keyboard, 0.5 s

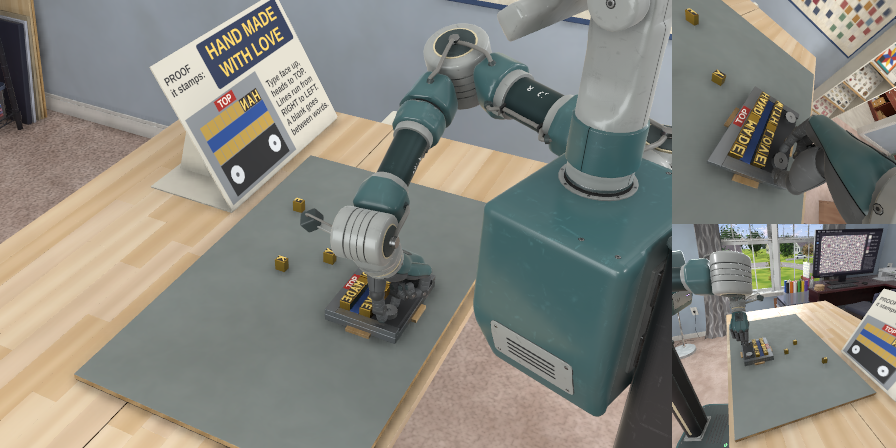R 77 836 960, -3 100 -3, 58 4 81, 13, tips 13 27 124, 16 66 125, 7 43 71, -10 40 63, -21 39 57. Camera 885, 0 58 82, 100 0 0

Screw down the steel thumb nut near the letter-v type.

> r1 q18 z2 thumb 1 -1 0 index 0 1 0 middle 0 0 2 ring 0 0 2 little 0 0 1
